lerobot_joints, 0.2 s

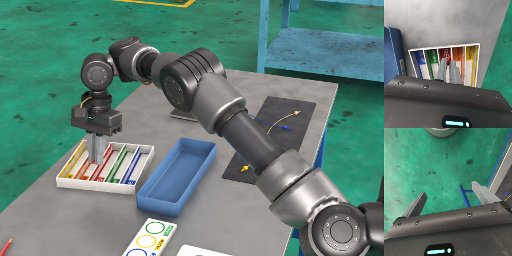R joints 153 -8 -147 80 -27 72 -172, 525 -49 197, 0 0 -100, 0 100 0, 110. L joints -46 142 -17 49 -63 67 54, 437 733 70, -15 7 -99, 45 89 0, 9. Torso joints 481. Base. Camera -668 478 745, 88 2 -47, 2 -100 0
{"right_j1.pos": 153.2, "right_j2.pos": -8.1, "right_j3.pos": -146.7, "right_j4.pos": 79.8, "right_j5.pos": -26.9, "right_j6.pos": 71.5, "right_j7.pos": -172.5, "right_grip.pos": 100, "left_j1.pos": -45.8, "left_j2.pos": 141.9, "left_j3.pos": -16.8, "left_j4.pos": 49.0, "left_j5.pos": -62.7, "left_j6.pos": 66.9, "left_j7.pos": 54.2, "left_grip.pos": 8, "t1.pos": 480.8, "forward.pos": 0.0, "left.pos": 0.0, "turn_left.pos": 0.0}

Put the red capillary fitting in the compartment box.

{"right_j1.pos": 153.1, "right_j2.pos": -8.1, "right_j3.pos": -146.7, "right_j4.pos": 79.7, "right_j5.pos": -26.9, "right_j6.pos": 71.6, "right_j7.pos": -172.5, "right_grip.pos": 100, "left_j1.pos": -45.3, "left_j2.pos": 140.6, "left_j3.pos": -13.1, "left_j4.pos": 51.7, "left_j5.pos": -63.8, "left_j6.pos": 62.6, "left_j7.pos": 56.0, "left_grip.pos": 7, "t1.pos": 480.7, "forward.pos": 0.0, "left.pos": 0.0, "turn_left.pos": 0.0}
